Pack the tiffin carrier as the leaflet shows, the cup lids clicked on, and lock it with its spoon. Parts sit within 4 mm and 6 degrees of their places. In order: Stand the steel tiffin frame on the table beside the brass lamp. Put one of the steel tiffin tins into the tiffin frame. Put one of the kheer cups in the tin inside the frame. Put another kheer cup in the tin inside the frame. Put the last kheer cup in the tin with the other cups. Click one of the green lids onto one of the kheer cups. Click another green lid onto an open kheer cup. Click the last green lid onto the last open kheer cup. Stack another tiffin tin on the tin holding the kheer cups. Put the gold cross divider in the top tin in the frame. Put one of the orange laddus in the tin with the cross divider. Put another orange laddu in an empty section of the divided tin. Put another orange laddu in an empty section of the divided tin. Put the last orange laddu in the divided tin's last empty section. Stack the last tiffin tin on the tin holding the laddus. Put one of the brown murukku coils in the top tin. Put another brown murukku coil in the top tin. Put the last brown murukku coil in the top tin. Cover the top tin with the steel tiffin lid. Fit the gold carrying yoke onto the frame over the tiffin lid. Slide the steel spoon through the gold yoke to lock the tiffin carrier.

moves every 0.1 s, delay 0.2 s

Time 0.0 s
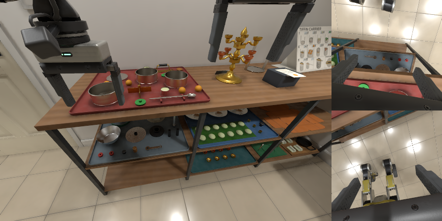C538 R540516317500600500600500503110e594476271 L461541315500600500400500496110e399498280 E498538

hold
E510500
E534500
E567500
E598500
E619499
E625499
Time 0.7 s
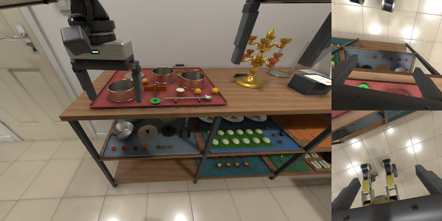C538 R559516306500600500598500480110e600476249 L481541323500600500402500520110e413498303 E511538

E614499
E587500
E551500
hold
hold
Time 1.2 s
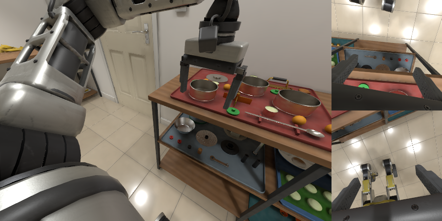C537 R588516265500600500573500431110e594476194 L531541320500600500427500569110e463498340 E543538

hold
hold
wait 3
R500497500e500497500 L500497500e500497500
R500491500e500491500 L500491500e500491500
R500485500e500485500 L500485500e500485500
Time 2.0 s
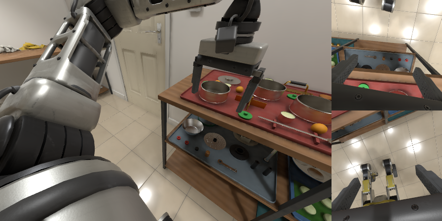C537 R589516262500600500571500429110e593476192 L534541320500600500429500571110e466498341 E545538

R500481500e500481500 L500481500e500481500
R500477500e499479500 L500477500e500479500
R500474500e499479501 L500474500e501478499
R500477500e500480501 L500477500e500479499
R500480500e500480500 L500480500e500480500
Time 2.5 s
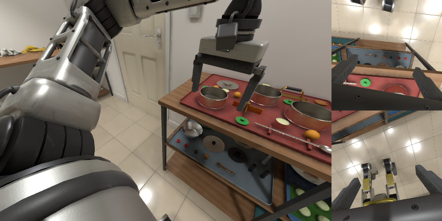C537 R589514262500600500571500429110e592476192 L534539320500600500429500571110e466497340 E545538

R500481500e500480500 L500481500e500480500
R500481500e500480500 L500481500e500480500
R500481500e500480500 L500481500e500480500
R500480500e500480500 L500480500e500480500
R500481500e500480500 L500481500e500481500
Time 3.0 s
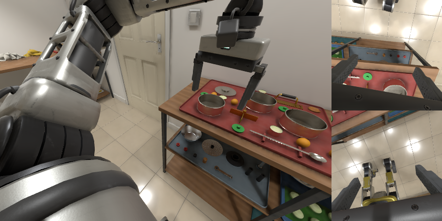C537 R589514262500600500571500429110e592476192 L534539320500600500429500571110e466497340 E545538

R500481500e500480500 L500481500e500481500
R500480500e500480500 L500480500e500480500
R500480500e500480500 L500480500e500480500
R500480500e500480500 L500480500e500480500
R500481500e500480500 L500481500e500480500
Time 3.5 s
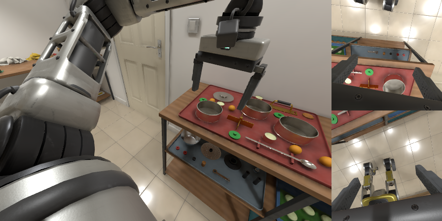C537 R589514262500600500571500429110e592476192 L534539320500600500429500571110e466497340 E545538

R500481500e501480500 L500481500e500480500
R500480500e501480500 L500480500e500480500
R500482500e501480500 L500482500e500481501
R500486500e501482499 L500487500e500483501
R500492500e501489499 L500492500e500489501
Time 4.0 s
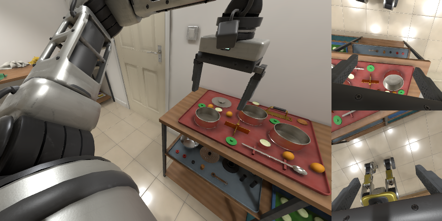C537 R589515262500600500571500429110e592476192 L534540320500600500429500571110e466498341 E545538

L500497500
hold
hold
hold
hold
B500500498
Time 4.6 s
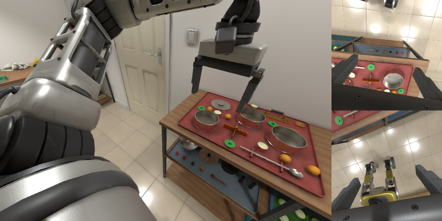C537 R589516262500600500571500429110e593476192 L534541320500600500429500571110e466498341 E545538

B500500490
B500500478
B500500465
R501500499 L501500499 B500500454
B500500444
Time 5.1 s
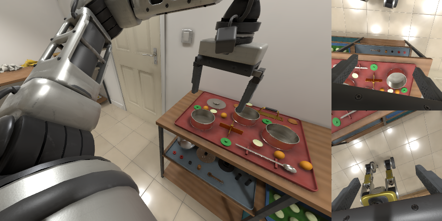C537 R589516262500600500571500429110e593476192 L534541320500600500429500571110e466498341 E545538

B500500436
R500500499 B500500431
L501499500 B500500427
B500500426
B500500428
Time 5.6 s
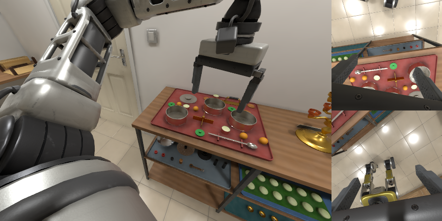C537 R589516262500600500571500429110e593476192 L534541319500600500429500571110e466498341 E545538

B500500432
B500500437
B500500445
L499500500 B500500456
B500500467
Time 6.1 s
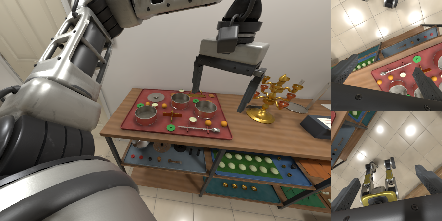C537 R589516262500600500571500429110e593476193 L534541319500600500429500571110e464498340 E545538

B500500479
R500500501 B500500491
R499500502 L499500501 B504500496
B511500492
R501500501 B519500484
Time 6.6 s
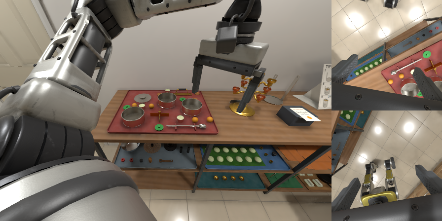C537 R589516262500600500571500429110e593476192 L534541320500600500429500571110e466498341 E545538

B527499476
L502501500 B535499470
B541499464
R501501500 B547498459
B553498454
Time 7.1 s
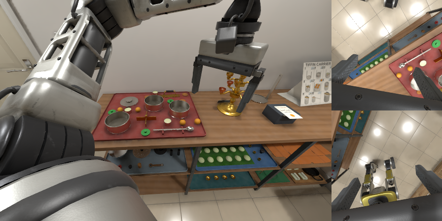C537 R589516262500600500571500429110e593476192 L534541319500600500429500571110e466498341 E545538

B558497450
L501500500 B561497446
B564497444
B567497442
B569496440
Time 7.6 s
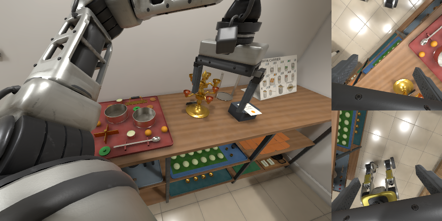C537 R589516262500600500571500429110e593476192 L534541319500600500429500571110e466498341 E545538

B570496439
B570496439
B568496440
B566496442
B563497445
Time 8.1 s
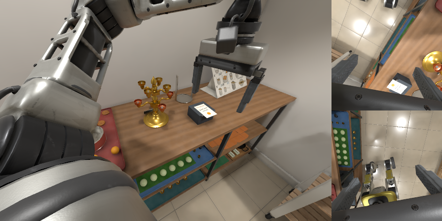C538 R589516262500600500571500429110e593476191 L534541319500600500429500571110e466498341 E545538

B560497448
B555497452
B550498457
B544499462
B538499467
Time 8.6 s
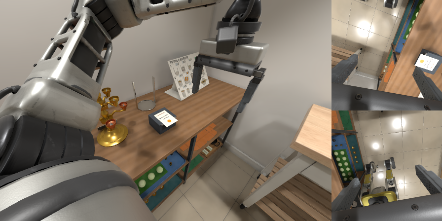C537 R589516262500600500571500429110e593476192 L534541319500600500429500571110e466498341 E545538

B530499473
B523500480
R499499499 B516500487
R499499501 L498500500 B508500493
hold
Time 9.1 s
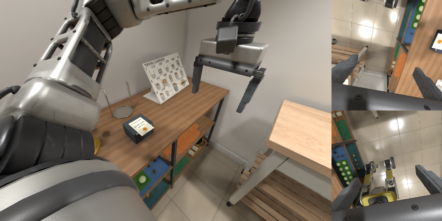C537 R589516262500600500571500429110e593476192 L534541319500600500429500571110e466498341 E545538

hold
L499499500
hold
hold
hold
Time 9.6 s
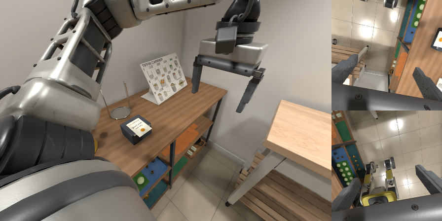C537 R589516263500600500571500429110e593476192 L534541320500600500429500571110e466498341 E545538

L498501501500499500460
L488504507500495500460
L476507515500490500460
L464511522500485500460
L455515528500480500469
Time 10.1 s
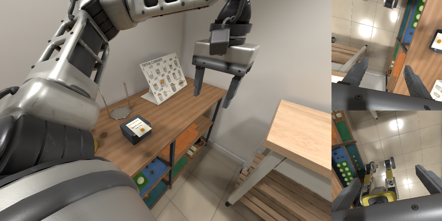C537 R589516263500600500571500429110e593476192 L528543323500600500424500565055e460500342 E545538

L450516530500478500500e446525496
L449516531500478500500e447526491
L449516531500478501500
L449516531500478501500
L449516531500478501500
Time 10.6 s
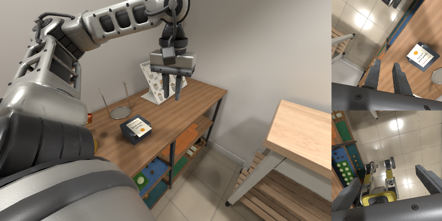C537 R589516263500600500571500429110e593476192 L499552341500600500403501525024e432515339 E545538

L449516531500478501500
L449516532501478501500
L449516532501478501500
L449516532500478500500
L449516532500478500500e484522481
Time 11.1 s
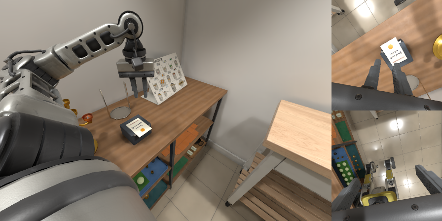C537 R589516263500600500571500429110e593476192 L474560356500600500401500487024e413532328 E545538

L449516532501478501500e488518484
L449516532501478501500e489506486
L449515533500478501500e491498489
L449514534500480501500e496499495
L450511537501485501500
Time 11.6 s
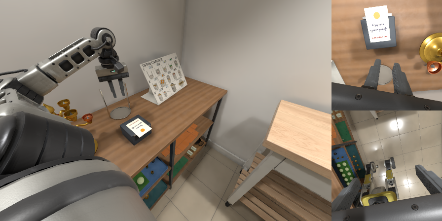C537 R589516263500600500571500429110e593476192 L446570374500600499415500448024e406539319 E545538

L452508539501490501500
L455503540501494500500
L459500539
L469499532
L479499523
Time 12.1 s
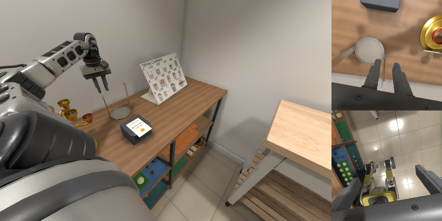C537 R589516263500600500571500429110e593476192 L420573394501600499426500433024e410534325 E545538

L490499513
hold
L501499502
hold
hold
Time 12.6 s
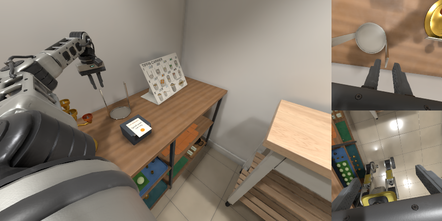C537 R589516263500600500571500429110e593476192 L414573400501600500425500433024e414531329 E545538

hold
L500510500
L500522500501500501500
L500528499
L500528500
L499522500
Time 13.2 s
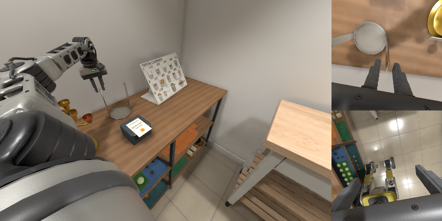C537 R589516263500600500571500429110e593476192 L414581400499600501425500434024e413533328 E545538

L500514500
L500507500
hold
hold
hold
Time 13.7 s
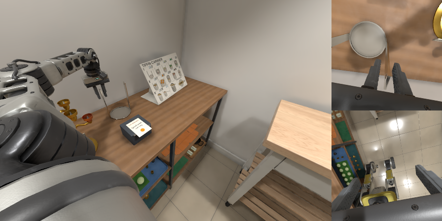C537 R589516263500600500571500429110e593476192 L414588400499600501425500433024e413533327 E545538

L500499500500500500476
hold
hold
hold
L501493500
L501479500
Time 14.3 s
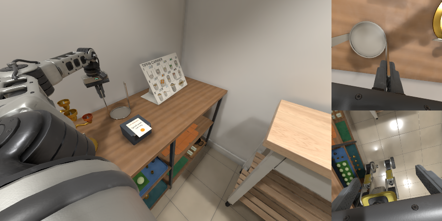C537 R589516263500600500571500429110e593476192 L414588400499600501425500434004e412533327 E545538

L501464501
L501453501
L503449500
L508450499501498499500
L519459497501493499500
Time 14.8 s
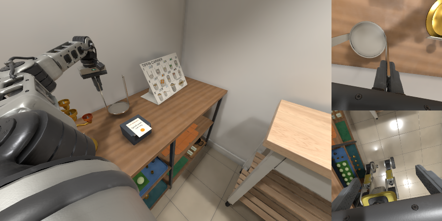C537 R589516263500600500571500429110e593476192 L414572400499600500425499433004e415531330 E545538

L533473495501488499500
L544486494501485499500
L550494493500483499500
L553499492500481499500
L553501491501481499500
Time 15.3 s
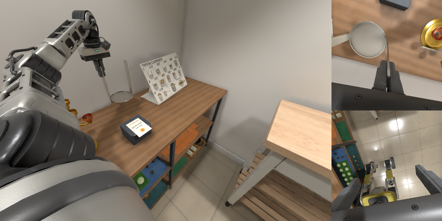C537 R589516263500600500571500429110e593476192 L430556397499600500440499420004e418528332 E545538

L553501491501481499500e509494505
L554500491500481499500e513491508
L554500492501481499500e514491508
L553500492501481499500
L552500490501481499500
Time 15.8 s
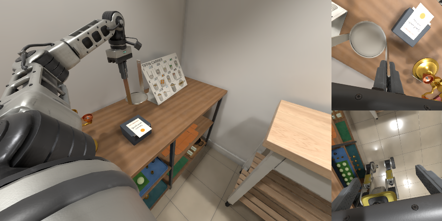C537 R589516263500600500571500429110e593476192 L459557392498600499473498404004e424525336 E545538

L552502488501481499500
L550503484501482499500
L548504479501482499500
L545505474501481500500
L543506470501481500500
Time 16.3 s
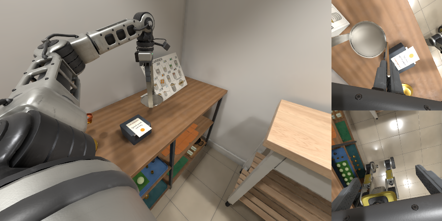C537 R589516263500600500571500429110e593476192 L488559385499600499508499400004e435521342 E545538

L542507468501482499500
L541507467501482499500e517494505
L541507468501482500500e523492506
L541507468501482500500e527493506
L541508468501482500500
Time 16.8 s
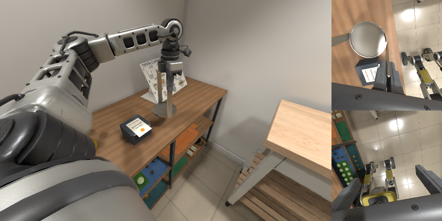C537 R589516263500600500571500429110e593476192 L512564368500600499543499410004e446519345 E545538

L541507469501482500500
L541506469501482500500
L540507469501482500500
L535506472501485501500
L527504479501488501500
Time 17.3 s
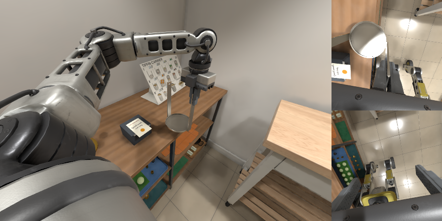C537 R589516263500600500571500429110e593476192 L534568350500600499571499430004e464517347 E545538

L517502487501492500500e517496498
L507500495e507495498
hold
hold
L499499500
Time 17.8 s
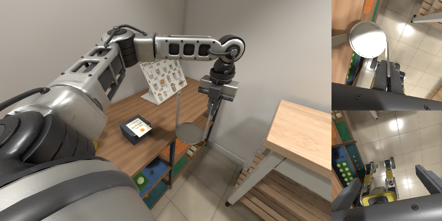C537 R589516262500600500571500429110e593476192 L545570342501600499581499442004e472516347 E545538

L499499500501500502500 B498500500
B493500500
B485500500
B476500501
B469500501
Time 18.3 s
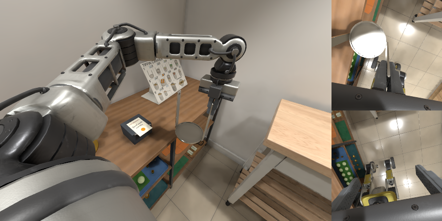C538 R589516263500600500571500429110e592476192 L545571342500600499581500442004e473515346 E545538

B462500501
B455500501
B450500501
B445500501
B440500502
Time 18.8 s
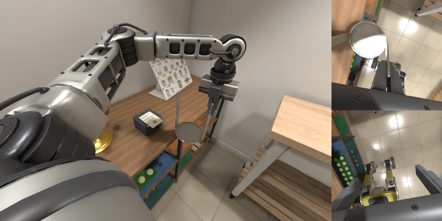C537 R589516263500600500571500429110e593476192 L545570342500600499581500442004e473516347 E545538

B436500502
B434500502
B432500501
B430500501
B430500502
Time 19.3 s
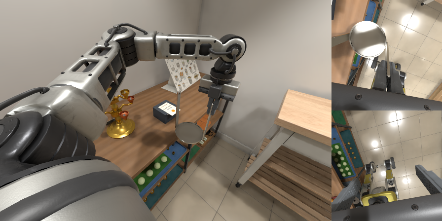C537 R589516263500600500571500429110e593476192 L545570342500600499581500442004e473516347 E545538

B431499502
B433499502
B436500502
B439500501
B443500501
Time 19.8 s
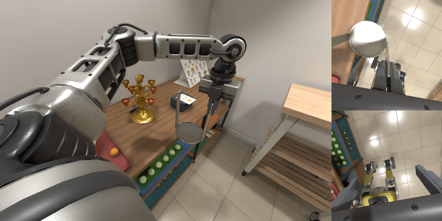C537 R589516263500600500571500429110e593476192 L545570342500600500581500442004e473516347 E545538

B448500501
B454500501
B460500501
B467500501
B475500501
